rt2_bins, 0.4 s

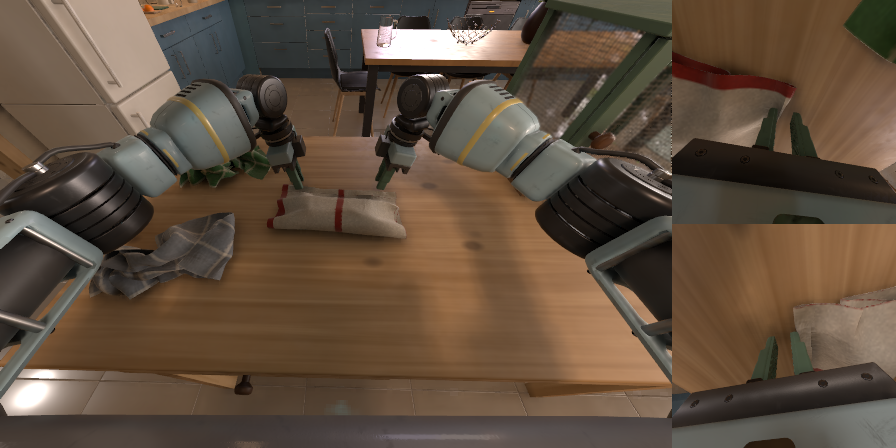R 678 -114 824, 4 22 -98, -100 0 -4, 19. L 683 98 820, 3 -20 -98, 100 0 3, 20. Base. Head 0 50. Camera 225 0 1192, 64 0 -77, 0 -100 0

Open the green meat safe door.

0 137 125 145 128 113 128 189 134 132 144 128 112 128 188 128 128 128 128 128
